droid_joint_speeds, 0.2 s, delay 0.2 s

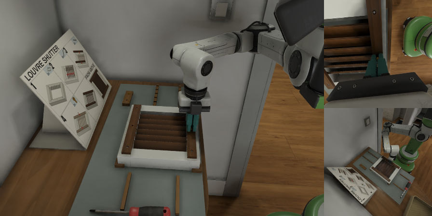R joints 95 80 -97 131 -102 91 125, 584 -147 72, 0 0 -100, -100 -4 0, 8. Torso joints 363. Base. Camera 706 558 617, -3 -83 -56, -100 2 2

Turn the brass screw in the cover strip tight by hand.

[-0.01, -0.04, 0.02, -0.02, 0.01, 0.04, 0.18, 1.00, 0.000, 0.000, 0.000, 0.00]
